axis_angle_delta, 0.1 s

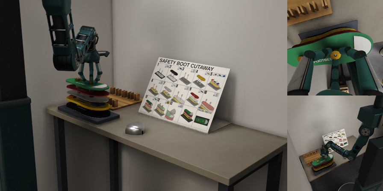R 349 301 238, 1 0 -100, -51 -86 -1, 23, tips 0 -19 152, 18 10 152, -17 10 152. Base. Camera -418 -1321 662, 53 80 -27, 84 -55 0

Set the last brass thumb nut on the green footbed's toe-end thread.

position: 0.0 0.0 -0.1; rotation: -0.38 0.25 0.89 1.1; gripper: 1.0; thumb: 0.0 -0.1 0.0; index: 0.1 0.0 0.0; middle: -0.1 0.0 0.0
